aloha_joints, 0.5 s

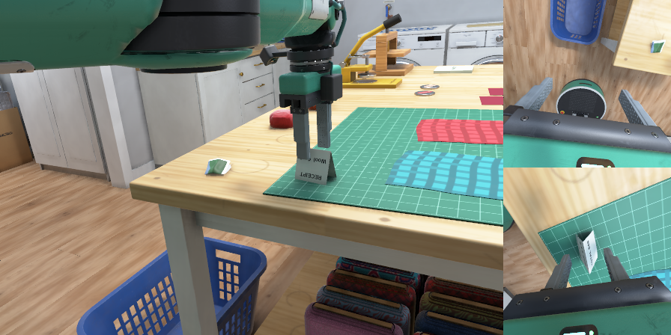R joints 85 30 -87 43 86 -88 -68, 794 -372 840, -1 0 -100, 99 -16 -1, 54. L joints 104 15 -91 66 101 -98 52, 696 56 1038, 0 0 -100, 0 -100 0, 110. Torso joints 537. Camera 213 -610 1043, 80 49 -35, 50 -86 -9
[1.820, 0.260, -1.583, 1.156, 1.769, -1.713, 0.910, 1.00, 1.491, 0.524, -1.515, 0.749, 1.507, -1.533, -1.188, 0.49, 0.537]

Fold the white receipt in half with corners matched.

[1.820, 0.260, -1.583, 1.157, 1.769, -1.713, 0.911, 1.00, 1.490, 0.524, -1.514, 0.747, 1.509, -1.535, -1.191, 0.00, 0.537]
